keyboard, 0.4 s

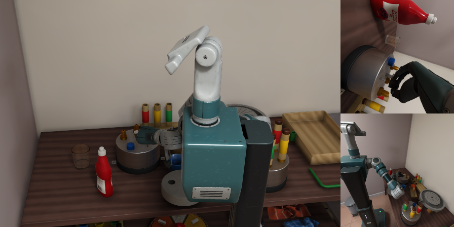R -89 1021 1530, -2 44 90, -100 1 -3, 21, tips 15 28 124, 24 64 125, 6 64 125, -10 42 56, -22 42 51. Base. Camera 2010, 0 51 86, 100 -1 0

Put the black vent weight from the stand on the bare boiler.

> d1 f14 s1 j1 x15 index -1 0 0 ring 0 1 -1
